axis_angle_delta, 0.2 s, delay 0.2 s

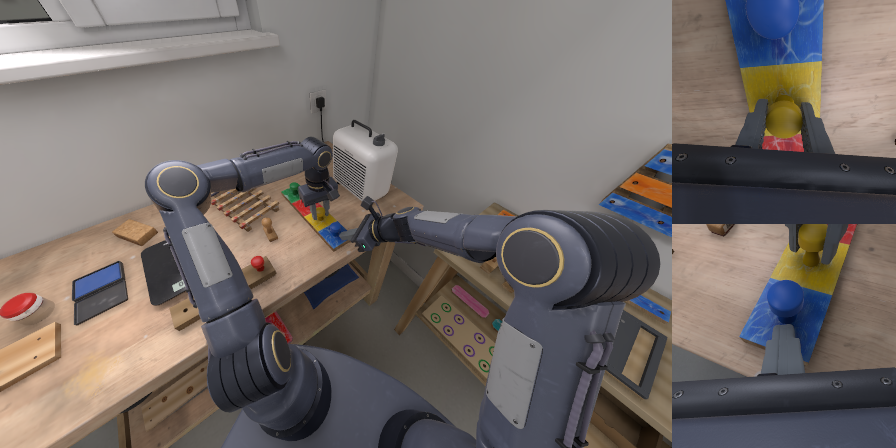R 460 182 33, 7 77 -64, 100 -8 1, 0. L 508 289 43, 0 0 -100, -77 63 0, 32. Base. Camera 45 32 575, 62 26 -74, 39 -92 0

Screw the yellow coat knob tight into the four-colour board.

right position: -0.1 0.0 -0.5; rotation: -0.93 0.36 0.02 0.7
left position: 0.0 0.0 -0.2; rotation: 0.00 0.00 -1.00 56.7; gripper: 0.0
base: 0.0 0.0 0.0
